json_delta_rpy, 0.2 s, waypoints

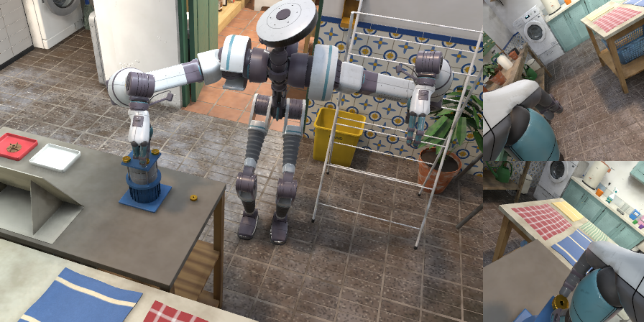R 745 -385 219, 1 0 -100, 99 10 1, 10, tips 23 36 153, 24 78 155, 9 56 79. L 416 527 258, 0 0 -100, -100 0 0, 119, tips 21 14 152, 30 -130 154, 6 -130 154. Base. Camera 1956 128 1253, -77 -11 -63, -17 98 4

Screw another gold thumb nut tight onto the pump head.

{"right": {"position": {"x": 0.0, "y": -0.4, "z": -10.1}, "rotation": {"roll": 0.0, "pitch": 0.5, "yaw": -0.7}, "grip": 0.00, "thumb": {"thumb_x": 0.8, "thumb_y": 13.9, "thumb_z": -3.8}, "index": {"index_x": 2.0, "index_y": -13.3, "index_z": -4.0}, "middle": {"middle_x": 0.0, "middle_y": 0.1, "middle_z": 0.0}}, "left": {"position": {"x": 0.2, "y": 0.1, "z": 0.0}}, "base": {"forward": 0.2, "left": -0.1, "turn_left": -0.1}}
